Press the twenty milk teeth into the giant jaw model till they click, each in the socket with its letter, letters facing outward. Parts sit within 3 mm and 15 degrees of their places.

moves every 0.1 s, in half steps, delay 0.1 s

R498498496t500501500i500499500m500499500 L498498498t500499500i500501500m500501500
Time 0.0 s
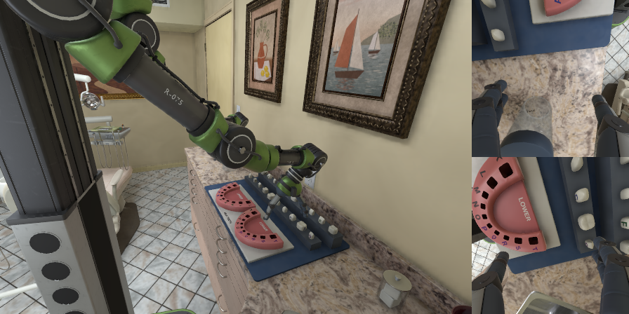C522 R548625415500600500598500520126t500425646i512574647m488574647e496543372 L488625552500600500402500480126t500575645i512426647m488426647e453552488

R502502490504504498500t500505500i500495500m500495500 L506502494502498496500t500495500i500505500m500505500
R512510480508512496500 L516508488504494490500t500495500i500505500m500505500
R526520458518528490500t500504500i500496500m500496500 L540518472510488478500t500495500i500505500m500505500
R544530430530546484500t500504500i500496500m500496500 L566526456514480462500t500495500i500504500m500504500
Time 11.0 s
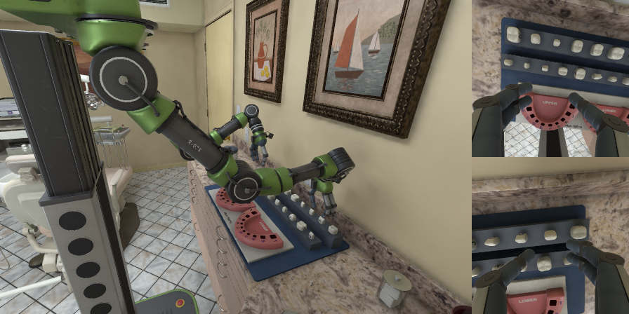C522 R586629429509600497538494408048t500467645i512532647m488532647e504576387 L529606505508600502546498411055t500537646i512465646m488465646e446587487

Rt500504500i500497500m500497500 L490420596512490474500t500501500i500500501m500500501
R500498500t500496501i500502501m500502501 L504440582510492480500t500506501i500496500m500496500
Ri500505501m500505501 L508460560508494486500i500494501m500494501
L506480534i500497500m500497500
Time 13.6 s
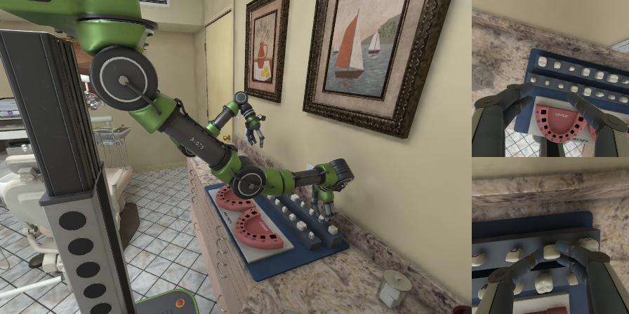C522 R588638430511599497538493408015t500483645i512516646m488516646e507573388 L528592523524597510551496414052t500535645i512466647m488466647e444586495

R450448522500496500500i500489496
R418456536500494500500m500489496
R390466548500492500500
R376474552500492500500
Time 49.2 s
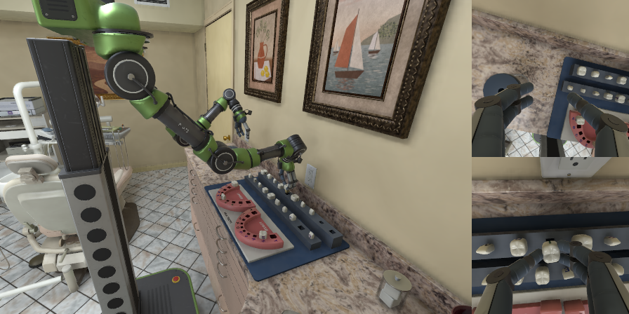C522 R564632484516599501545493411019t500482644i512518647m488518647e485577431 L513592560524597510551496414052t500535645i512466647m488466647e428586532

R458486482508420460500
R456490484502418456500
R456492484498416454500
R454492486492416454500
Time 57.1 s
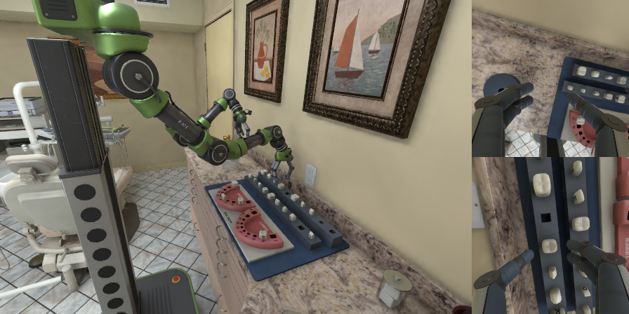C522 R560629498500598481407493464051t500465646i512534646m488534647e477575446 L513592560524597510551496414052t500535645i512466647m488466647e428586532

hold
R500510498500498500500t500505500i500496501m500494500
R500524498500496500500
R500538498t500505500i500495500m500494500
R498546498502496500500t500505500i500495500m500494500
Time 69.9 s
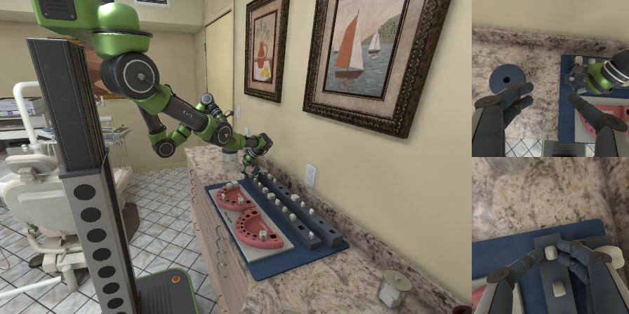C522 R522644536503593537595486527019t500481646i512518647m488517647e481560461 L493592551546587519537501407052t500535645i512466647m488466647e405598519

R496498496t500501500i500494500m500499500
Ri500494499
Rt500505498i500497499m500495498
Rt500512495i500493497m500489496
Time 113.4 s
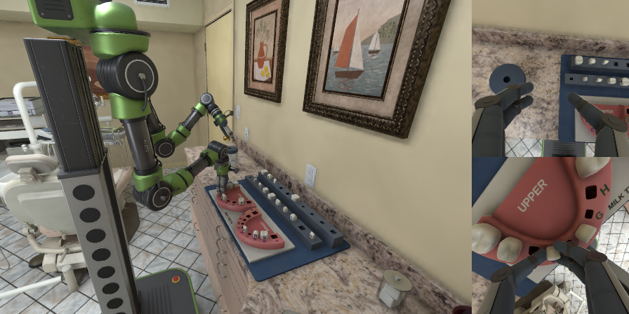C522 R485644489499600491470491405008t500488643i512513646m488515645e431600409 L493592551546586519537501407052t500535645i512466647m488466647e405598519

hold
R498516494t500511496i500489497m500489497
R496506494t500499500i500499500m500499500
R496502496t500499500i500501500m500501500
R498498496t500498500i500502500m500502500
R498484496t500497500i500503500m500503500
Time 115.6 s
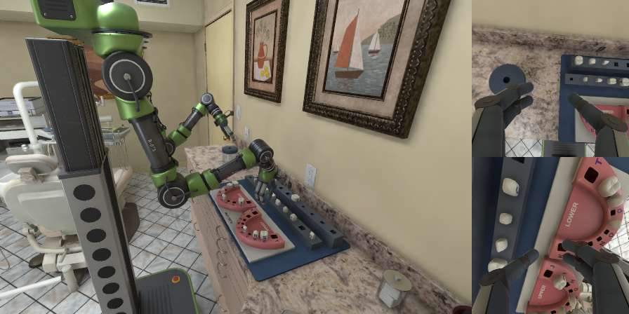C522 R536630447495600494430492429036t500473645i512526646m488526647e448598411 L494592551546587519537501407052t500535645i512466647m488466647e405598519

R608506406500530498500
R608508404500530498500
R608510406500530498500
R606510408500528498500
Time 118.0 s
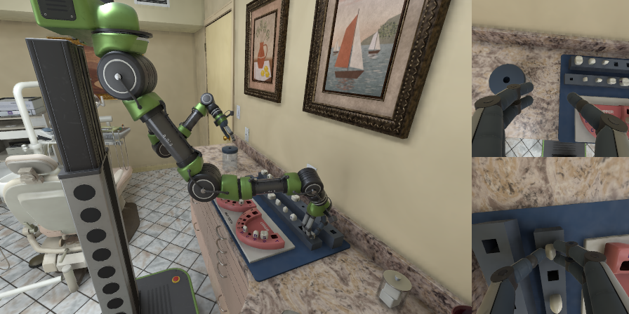C522 R575645414494600497408493461010t500485646i512513647m488511647e476588406 L494592551546587519537501407052t500535645i512466647m488466647e405598519

R498496500t500507498i500493498m500496498
R498484500t500512496i500490497m500493497
R498468500m500493497
R490450500500498500500m500492497
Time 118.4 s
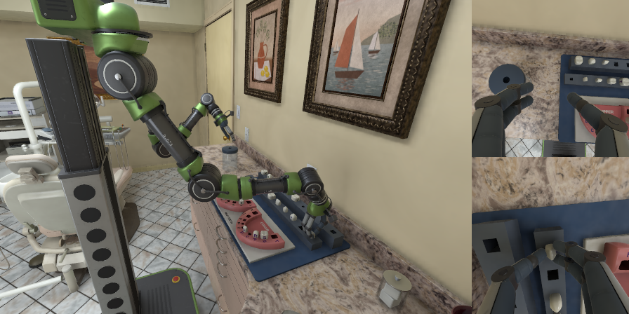C522 R575644414494600497408493461007t500487645i512512647m488510646e476588406 L494592551546587519537501407052t500535645i512466647m488466647e405598519

R478438500500496500500i500490496
R448438502500488500500t500510496
R418444502500480500500i500489496
R390456504500472500500t500511495m500492496
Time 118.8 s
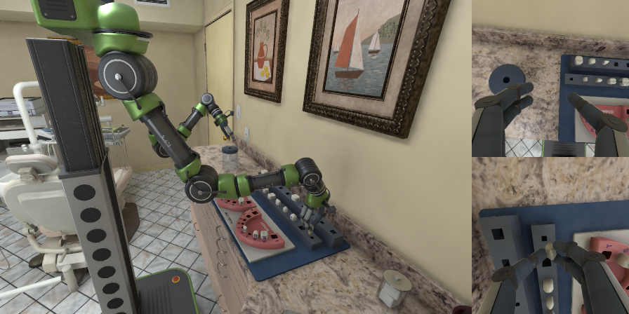C522 R569633414494600496411493455007t500487645i512512647m488510646e470591405 L494592551546587519537501407052t500535645i512466647m488466647e405598519

R374464504500466500500t500513494i500488495m500491496
R364474504500464502500i500487495m500490496
R360480502500464502500t500513494
R360486504500464502500
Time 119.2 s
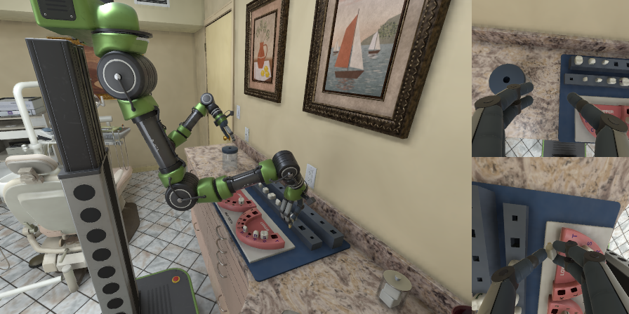C522 R550628414495600495420493441006t500487645i512512647m488509646e458596405 L493592551546587519537501407052t500535645i512466647m488466647e405598519

R360490504500464502500
R364496504500464502500
R372500504500466502500
R398504502500474502500
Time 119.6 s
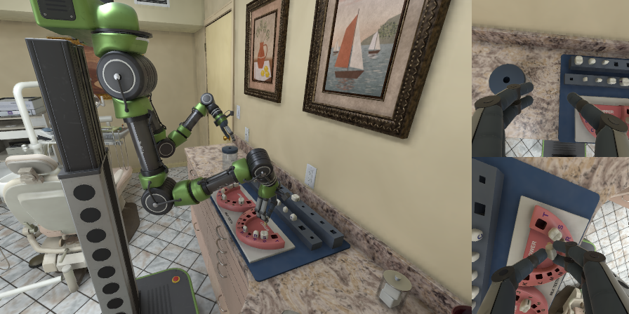C522 R525627415496600494435493424006t500488644i512512647m488509646e434600404 L493592551546587519537501407052t500535645i512466647m488466647e405598519

R428506502500482502500
R460504500500490502500
hold
hold
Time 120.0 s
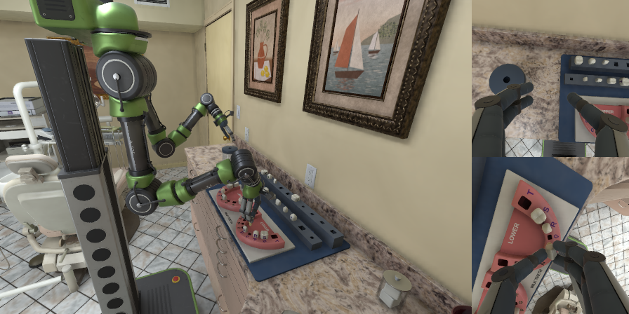C522 R515628415496600494442493419006t500488644i512512647m488509646e426601404 L493592551546587519537501407052t500535645i512466647m488466647e405598519

hold
R498500500
hold
R498504500500502500500
R498514498498504498500i500486494
R498526498496510498500
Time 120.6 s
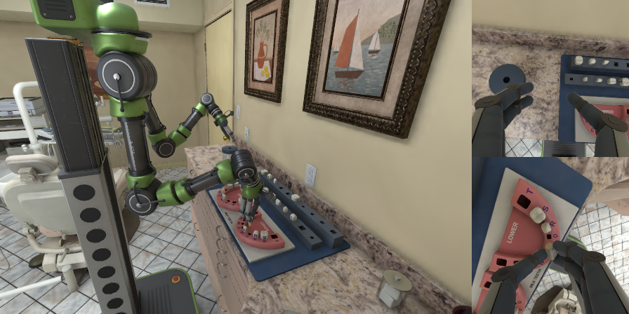C522 R515628415496600494441492419006t500488644i512512647m488509646e426601404 L493592551546587519537501407052t500535645i512466647m488466647e405598519

R498536498494518496500
R498540500494520496500
R498542500
R496540500
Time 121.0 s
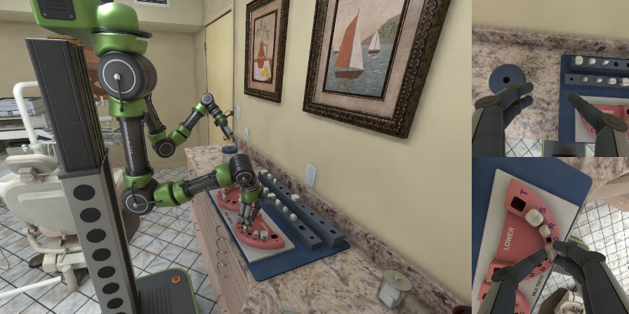C522 R515633415497600491435491424006t500487645i512512647m488509646e423601404 L494592551546587519537501407052t500535645i512466647m488466647e405598519

R498538498
R498534498
R498532498
R498528500
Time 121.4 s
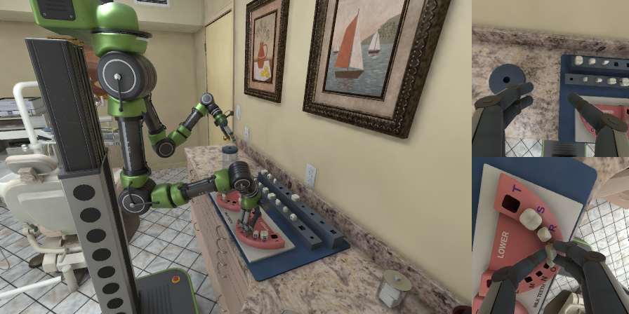C522 R515640415497599490433491426006t500487645i512512647m488509646e421600404 L493592551546587519537501407052t500535645i512466647m488466647e405598519

R498530500
R498528502
Ri500488495
R496520502
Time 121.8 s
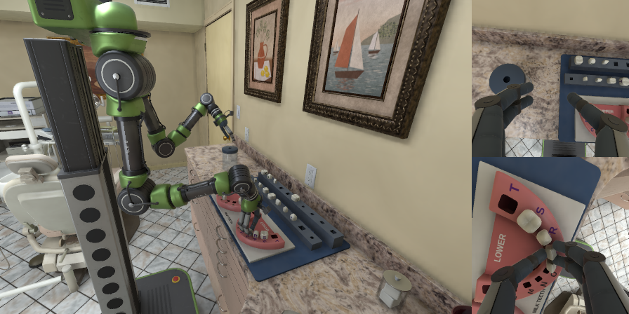C522 R516642414497600490433491426006t500487644i512512646m488509644e421600404 L493592551546586519537501407052t500535645i512466647m488466647e405598519

hold
hold
R496526500t500519491i500482493m500484495
R496532502t500522488i500479491m500482493
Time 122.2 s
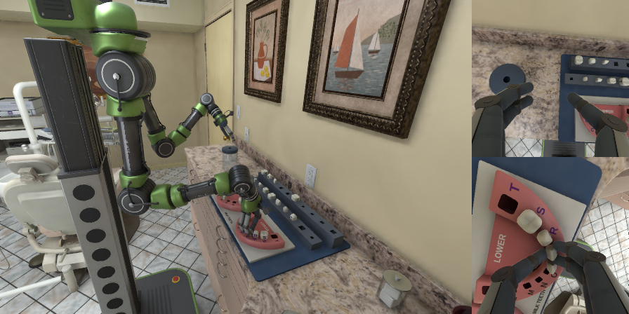C522 R516643414498599490433491426006t500488644i512512646m488510644e421600404 L493592551546586519537501407052t500535645i512466647m488466647e405598519

R496532502t500523488m500481493
R496532500500502502500
hold
hold
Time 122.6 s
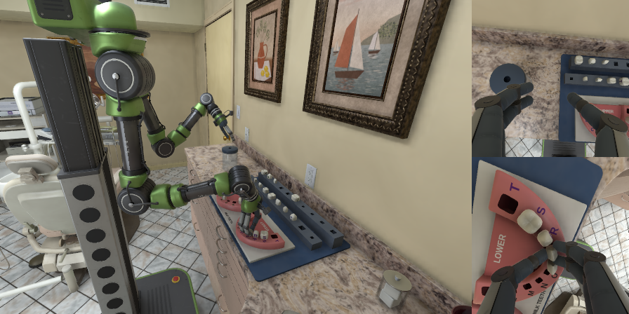C522 R516643414498599490433491426005t500489643i512512646m488510644e421600404 L493592551547586519537501407052t500535645i512466647m488466647e405598519

R496536500
R494540500
R494542500
hold
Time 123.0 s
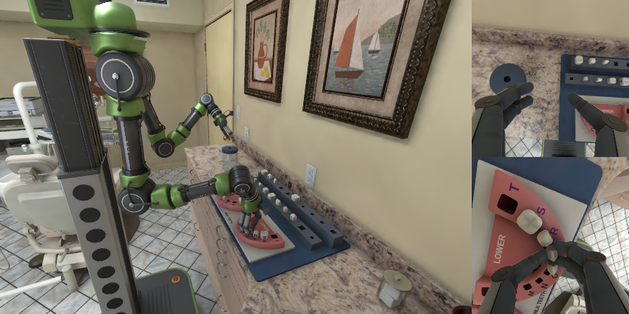C522 R516643414498599490433491426005t500489643i512512646m488510644e421600404 L493592551546586519537501407052t500535645i512466647m488466647e405598519

hold
hold
R496522500t500516493i500484494m500485496
R494506500t500506498i500494498m500495499
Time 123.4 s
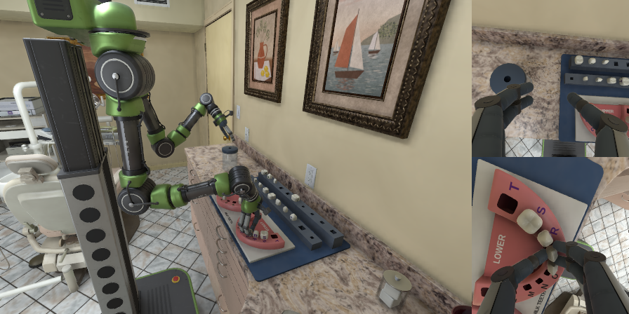C522 R516643415498599490433491426005t500489643i512512646m488510644e421600404 L493592551547586519537501407052t500535645i512466647m488466647e405598519

R496502500t500499500i500501500m500501500
R496498500t500499500i500502500m500502500
R494486500t500498500i500503500m500503501
R496470502500500498500t500496500i500503500m500504501
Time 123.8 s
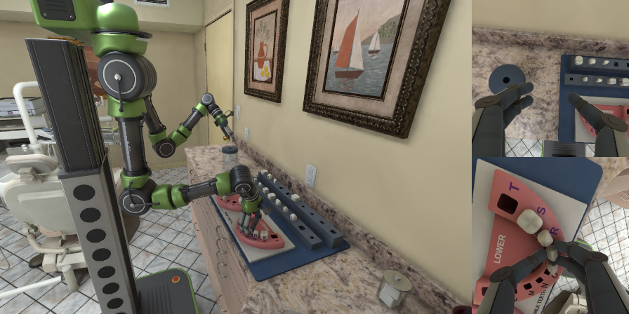C522 R516643415496599490433490426009t500487643i512515646m488512644e421601404 L494592551546587519537501407052t500535645i512466647m488466647e405598519

R506454512500494498500t500485501i500515500m500515502
R522444526500486498500t500478501i500520500m500525501
R544450546500472498500t500482501m500519501
R562458562500462498500t500490501
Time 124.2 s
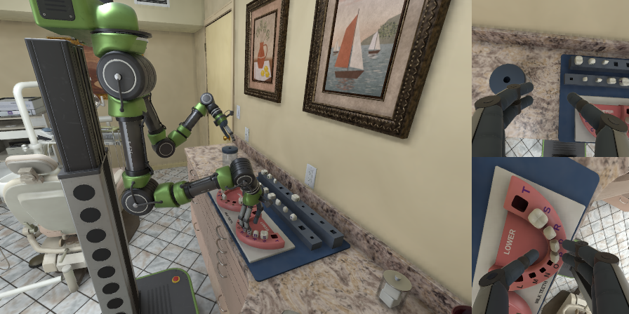C522 R519635418498599490438491422048t500467645i512532647m488533646e426601404 L493592551546586519537501407052t500535645i512466647m488466647e405598519

R574468574500456498500
R578476578500454498500
R578480580500452498500t500499500
R578484580502452498500
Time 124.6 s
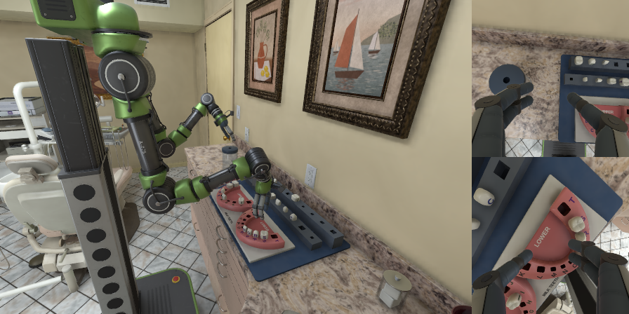C522 R532630431502599489461491409055t500464645i512536647m488536646e443599407 L494592551546587519537501407052t500535645i512466647m488466647e405598519

R578486580502452498500
R578490580502454498500
R578492582502454498500
R578494580502454498500
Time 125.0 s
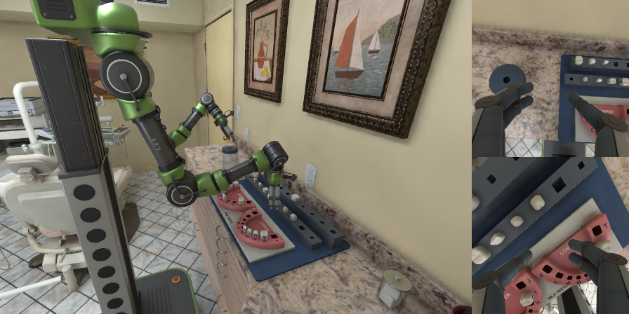C522 R544629443505599490484491402056t500463645i512536647m488536646e455596411 L493592551546587519537501407052t500535645i512466647m488466647e405598519

R578494580502452496500
R578494580502452496500
R576496578502454496500
R572498574502456498500
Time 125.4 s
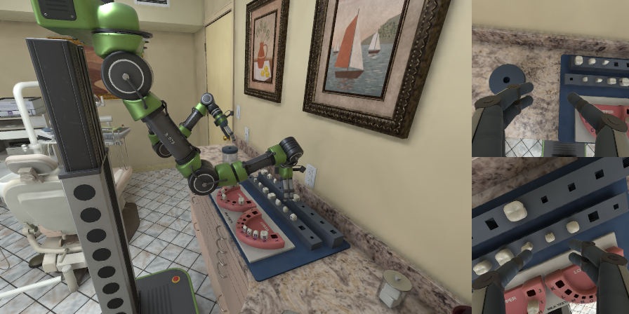C522 R557628457508599493511492401056t500463645i512536647m488536646e471589417 L494592551546587519537501407052t500535645i512466647m488466647e405598519

R566500568504460498500
R556502558502464498500
R540502544502474498500
R526502528502482498500
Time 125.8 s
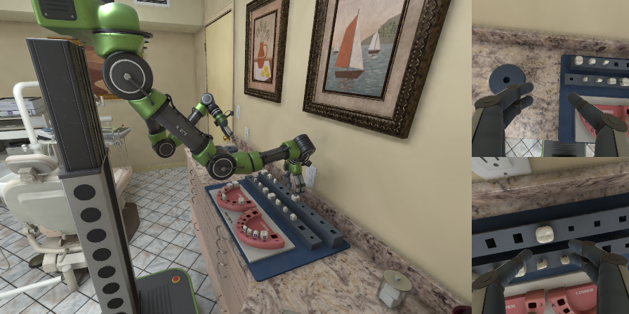C522 R569629469510599496535493407056t500463645i512536647m488536646e488576426 L494592551546587519537501407052t500535645i512466647m488466647e405598519

hold
R504500504
hold
hold
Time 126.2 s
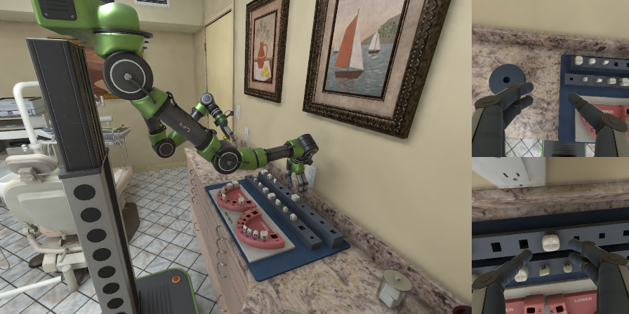C522 R571629471511599497539493408056t500463645i512536647m488536646e490573427 L493592551546587519537501407052t500535645i512466647m488466647e405598519

hold
R498510498t500505500i500495500m500495500
R498522498
R498538496t500505500i500495500
R500546498t500505500i500495500m500495500
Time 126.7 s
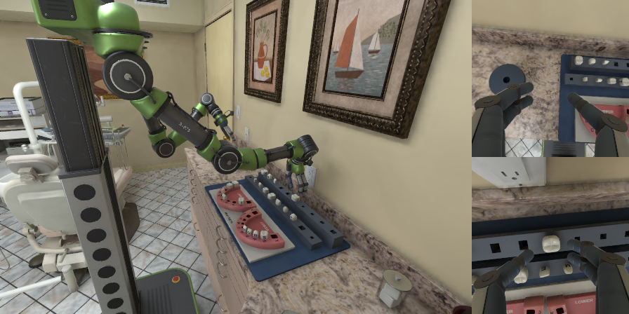C522 R571631471511599497539493408049t500466645i512533647m488533646e490573427 L494592551546587519537501407052t500535645i512466647m488466647e405598519

R500546498t500505500i500495500m500495500
R498538498t500505500i500495500m500495500
R496524498t500505500i500495500m500495500
R496510498500500500500t500505500i500495500m500496500
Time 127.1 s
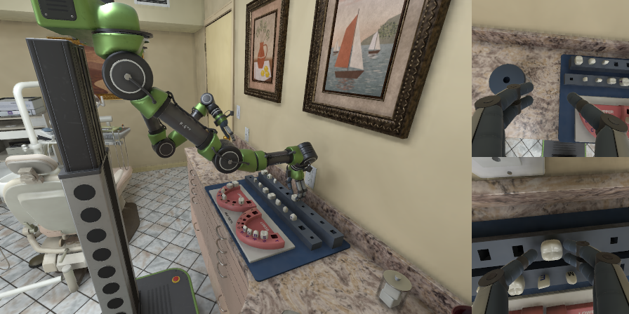C522 R572639471511599497539493408037t500473645i512526647m488527646e491573427 L494592551546587519537501407052t500535645i512466647m488466647e405598519

Rt500505500i500495500m500496500
Rt500505500i500501500m500496500
Rt500504499i500497499m500497500
R498498500t500514495i500488497m500490497
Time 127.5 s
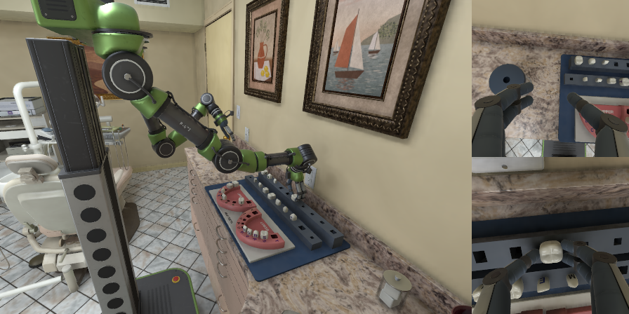C522 R571640471511599497539493408031t500477646i512525647m488524647e491573427 L493592551546587519537501407052t500535645i512466647m488466647e405598519

R498486500t500519492i500483495m500485495
R498470500t500517493
R492456498500502500500t500517493m500485495
R482450498t500517494i500483495
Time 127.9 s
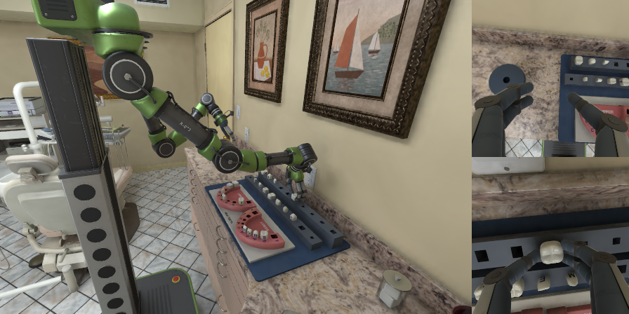C522 R571637471511599497539493408028t500479645i512523646m488523646e490573427 L494592551546587519537501407052t500535645i512466647m488466647e405598519

R460454498500504500500t500518493m500484495
R438462498500504500500t500521492i500480494m500482494
R414474496500506500500t500523490i500479492m500480493
R398478496500508500500t500524490i500478492m500479493
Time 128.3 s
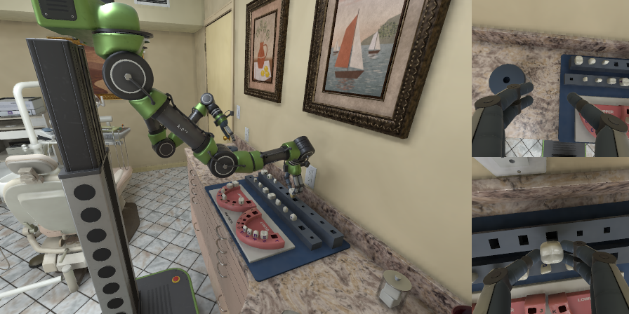C522 R566631471511599497537493407028t500479645i512523647m488523646e485578426 L494592551546587519537501407052t500535645i512466647m488466647e405598519

R384484494500510500500
R374486494500510502500
R366490494500510502500
R362492494500510502500
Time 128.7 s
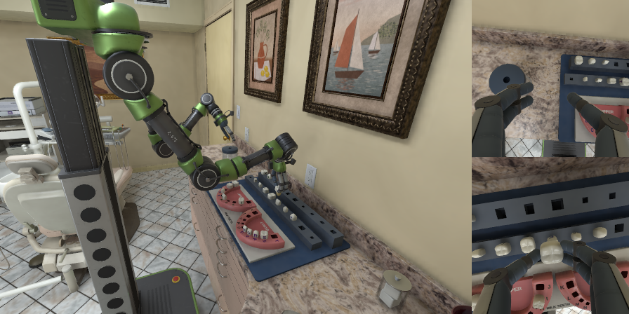C522 R548628470511599497532493406027t500479645i512523646m488523646e470589422 L493592551546587519537501407052t500535645i512466647m488466647e405598519

R364498494498510500500
R372500494498510500500
R400504494500508502500
R430504496500506502500
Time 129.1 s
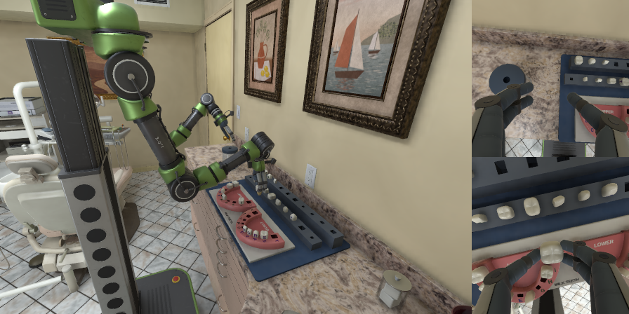C522 R526627469511599495527493404027t500479645i512523646m488523646e451597416 L493592551546587519537501407052t500535645i512466647m488466647e405598519

R462504496
R482502498t500522491i500480493m500481493
Rt500516494i500484495m500485495
hold
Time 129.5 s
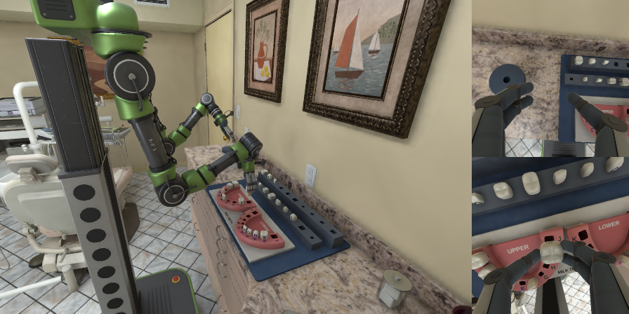C522 R517628469510599495524493403027t500479645i512523646m488523646e444599414 L493592551546587519537501407052t500535645i512466647m488466647e405598519

hold
R498512498t500517494
R498526500498500498500
R498542500494498498500
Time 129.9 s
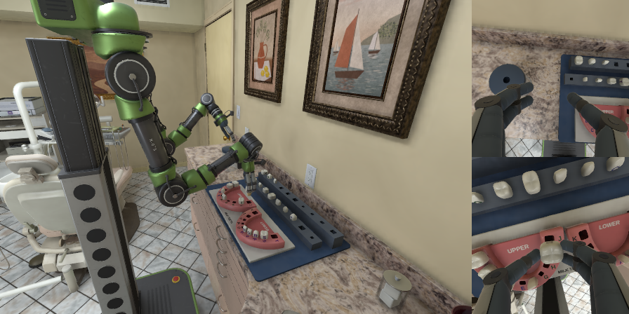C522 R517629469510599495524493403028t500478645i512523646m488523646e444599413 L493592551546587519537501407052t500535645i512466647m488466647e405598519

R498548500494498496500
R498546500
R498542498498500498500
R498536498
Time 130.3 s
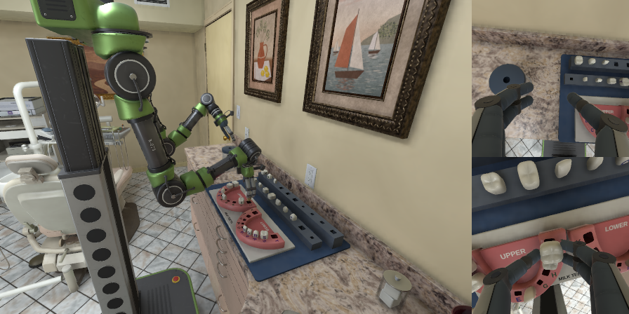C522 R517637469511599492525489404028t500478645i512523646m488523646e442599413 L494592551546587519537501407052t500535645i512466647m488466647e405598519

R498534498
R498530500
R498528500
R498526500
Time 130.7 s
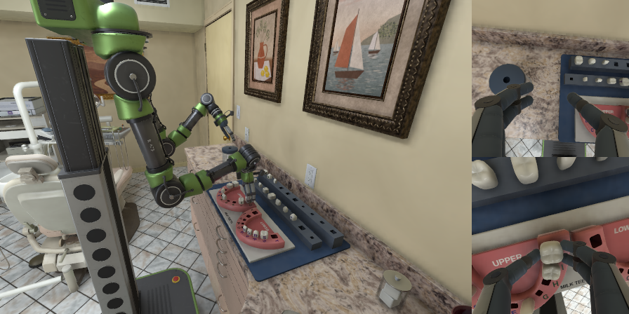C522 R517642469512599492525489404028t500478645i512523646m488523646e441599412 L493592551546587519537501407052t500535645i512466647m488466647e405598519

R498530500t500518494i500482495m500484495
R498534500t500519493i500480493m500481494
R498538498t500523491i500479493m500480494
R498538498t500523490i500478492m500479493
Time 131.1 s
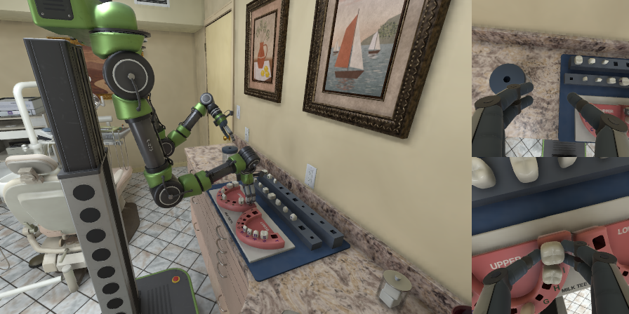C522 R517643469513599492524489404027t500480644i512524646m488524646e442599412 L493592551546586519537501407052t500535645i512466647m488466647e405597519

Ri500477493
R498536496
hold
hold
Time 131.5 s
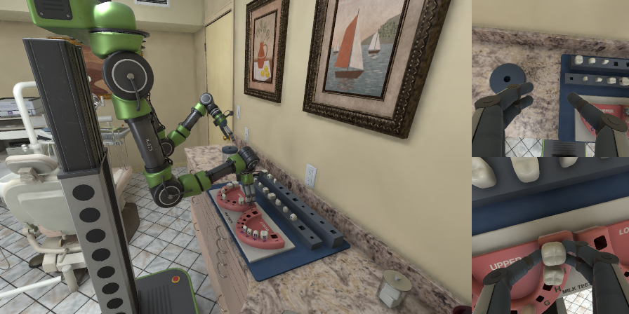C522 R517644469513599492524489404027t500482642i512525646m488525645e442599412 L493592551547586519537501407052t500535645i512466647m488466647e405598519

R498520496t500511497i500488498m500488498
R498506494t500500501i500499500m500499500
R498502496t500499500i500501500m500501500
R498496496t500498500i500502500m500502500
R498484496t500497499i500503500m500503500
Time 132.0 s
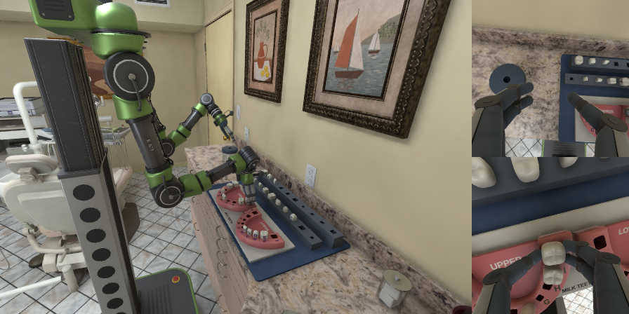C522 R517643469512599491525489404030t500480643i512527646m488527645e442599412 L494593551546587519537501407052t500535645i512466647m488466647e405598519

R500470496t500490501i500507500m500507501
R516456504502498504500t500487502m500508501
R536450514504494508500i500504500m500504501
R568456530506490514500i500501501
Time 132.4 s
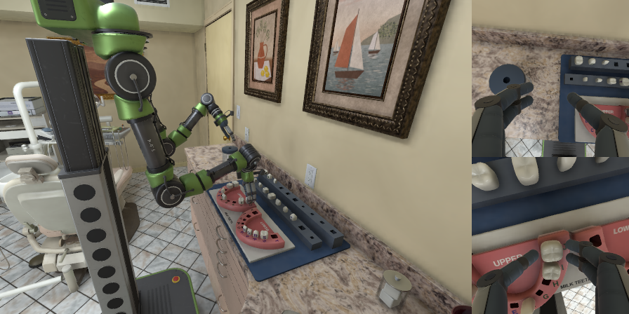C522 R517640469511599492525489404045t500471644i512533646m488533646e443599413 L493592551546587519537501407052t500535645i512466647m488466647e405598519

R590468540506486518500t500498501
R600478544506486520500t500499501
R596488542506486520500
R584494536506488518500
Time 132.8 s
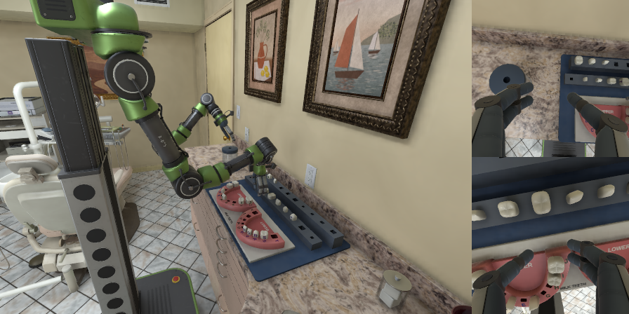C522 R533634476501600496533496406052t500465645i512534647m488534646e465591423 L494592551546587519537501407052t500535645i512466647m488466647e405598519

R572500532506490514500
R552502522504492510500
R532504514
R514504506502498502500
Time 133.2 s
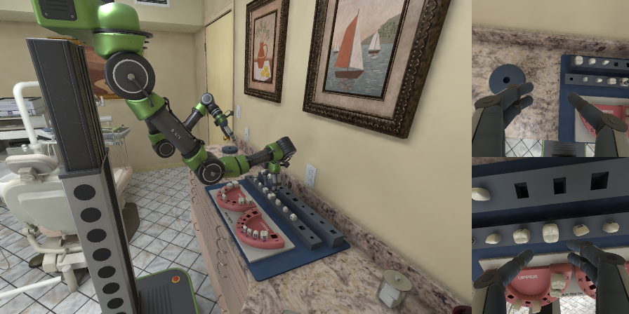C522 R544634481492600498539501408052t500465646i512534647m488534646e478582428 L494592551546587519537501407052t500535645i512466647m488466647e405598519

hold
R500500500
R500498500500500500500
hold
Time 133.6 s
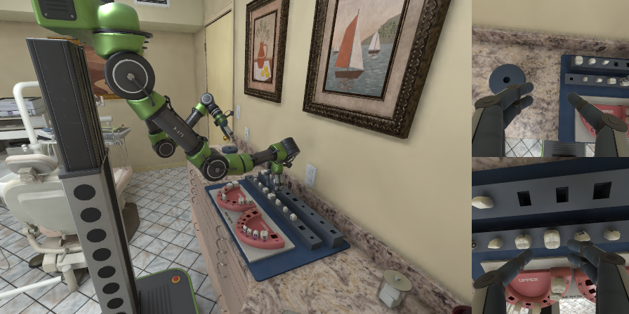C522 R545634482492600499539502408052t500465646i512534647m488534646e479582429 L493592551546587519537501407052t500535645i512466647m488466647e405598519

hold
hold
R498510498t500505500i500495500m500495500
R498522498
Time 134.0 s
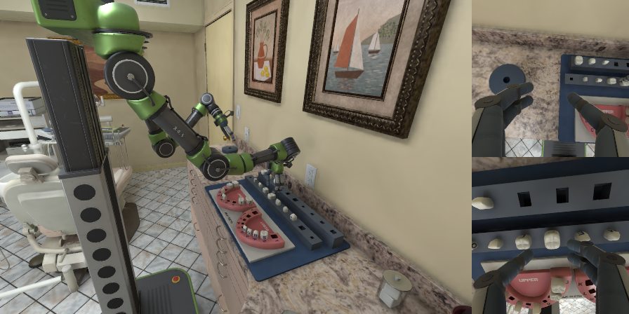C522 R546634482491600498539502408052t500465646i512534647m488534646e479581429 L494592551546587519537501407052t500535645i512466647m488466647e405598519

R498538498t500505500i500495500m500495500
R498546498t500505500i500495500m500495500
R498546498t500505500i500495500m500495500
R498538498t500505500i500495500m500495500
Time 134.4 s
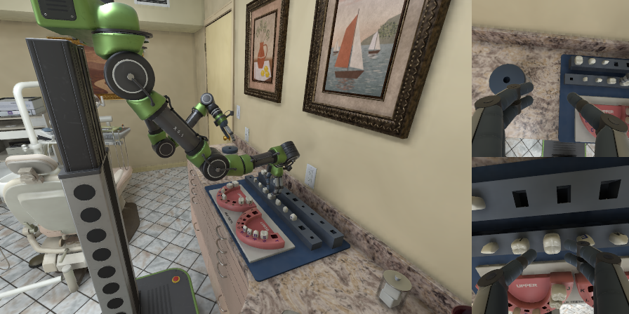C522 R546641482491600498539502408039t500472646i512527647m488527646e479581429 L493592551546587519537501407052t500535645i512466647m488466647e405598519

R498524498t500505500i500495500m500495500
Rt500505500i500495500m500496500
Rt500505500i500501500m500495500
Rt500505500i500501500m500501500
